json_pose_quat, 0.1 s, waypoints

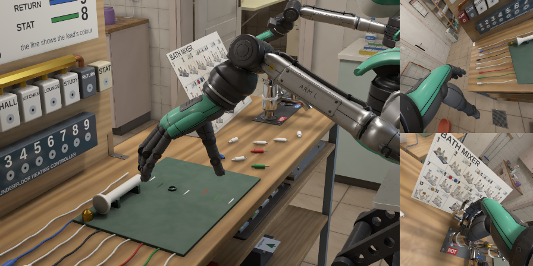R 576 -435 199, 0 0 -100, 100 -9 0, 25, tips 15 28 124, 21 68 125, 4 68 125, -13 63 121, -27 64 110. L 312 493 273, 1 0 -100, -88 -47 -1, 96, tips 15 12 123, 21 -106 124, 4 -106 125, -13 -107 122, -28 -104 102. Base. Camera -101 1177 648, 45 -81 -36, -87 -49 0
{"right": {"position": [0.576, -0.435, 0.199], "rotation": [0.002, 0.738, 0.675, -0.001], "gripper": 0.025, "thumb": [0.015, 0.028, 0.124], "index": [0.021, 0.068, 0.125], "middle": [0.004, 0.068, 0.125], "ring": [-0.013, 0.063, 0.121], "little": [-0.027, 0.064, 0.110]}, "left": {"position": [0.312, 0.493, 0.273], "rotation": [0.002, -0.859, 0.513, -0.004], "gripper": 0.096, "thumb": [0.015, 0.012, 0.123], "index": [0.021, -0.106, 0.124], "middle": [0.004, -0.106, 0.125], "ring": [-0.013, -0.107, 0.122], "little": [-0.028, -0.104, 0.102]}, "base": [0.000, 0.000, 0.000]}

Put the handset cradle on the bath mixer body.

{"right": {"position": [0.568, -0.515, 0.200], "rotation": [0.002, 0.703, 0.711, -0.006], "gripper": 0.011, "thumb": [0.016, 0.042, 0.120], "index": [0.021, 0.060, 0.124], "middle": [0.004, 0.064, 0.124]}, "left": {"position": [0.312, 0.494, 0.274]}, "base": [0.000, -0.001, 0.000]}
